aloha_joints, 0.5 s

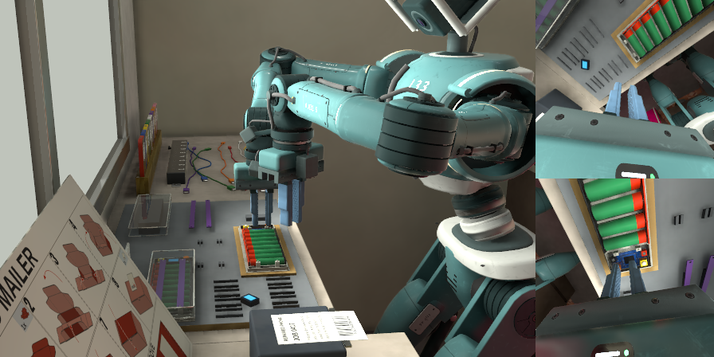R joints 99 29 -108 111 -87 74 -10, 394 -80 39, 0 0 -100, 100 0 0, 16. L joints 101 50 -92 122 99 -92 21, 368 172 132, 0 0 -100, -78 -62 0, 13. Torso joints 362. Base. Camera 517 1170 485, -10 -96 -27, -99 11 0
[1.757, 0.870, -1.598, 2.137, 1.733, -1.602, 0.368, 0.12, 1.729, 0.506, -1.885, 1.939, -1.522, 1.297, -0.172, 0.15, 0.362, 0.000, 0.000, 0.000]

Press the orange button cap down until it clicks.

[1.759, 0.869, -1.597, 2.135, 1.736, -1.604, 0.367, 0.12, 1.767, 0.509, -1.882, 1.951, -1.488, 1.307, -0.170, 0.15, 0.362, 0.000, 0.000, 0.000]
